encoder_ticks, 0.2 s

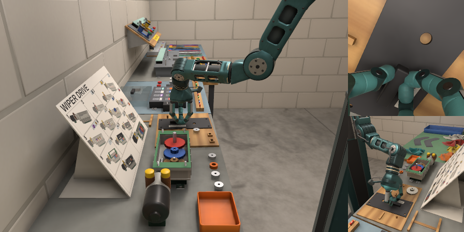R joints 0 15 74 -38 -74 -109, 494 -64 877, 0 0 -100, -41 91 0, 7, tips 0 -23 151, 5 3 151, -5 3 150. Torso joints 832. Base. Camera 124 873 1329, 36 -85 -39, -92 -39 -2
2047,2223,2888,1620,1202,813,7,0,-23,151,5,3,151,-5,3,150,832,0,0,2048

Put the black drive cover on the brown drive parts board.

2048,2224,2886,1621,1204,812,0,0,-20,150,1,0,148,-1,1,148,832,0,0,2048
